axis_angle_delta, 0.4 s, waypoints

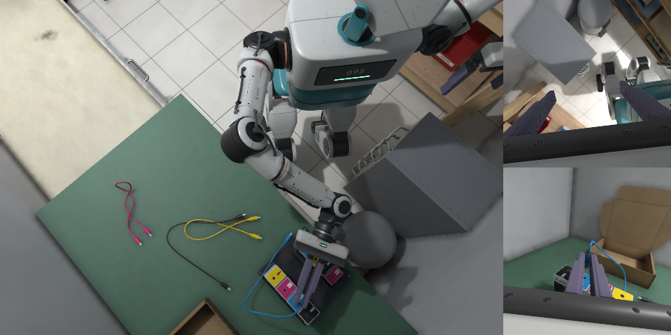R 709 -224 147, 86 -47 -17, -48 -88 0, 10. L 226 297 245, 0 0 -100, 0 -100 0, 128. Base. Camera 582 -334 1038, -25 3 -97, 12 99 0

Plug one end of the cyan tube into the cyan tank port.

right position: 0.6 -0.3 -1.1; rotation: 0.49 -0.19 0.85 0.2; gripper: 0.0
left position: 0.0 0.0 0.0
base: 0.0 0.0 0.0
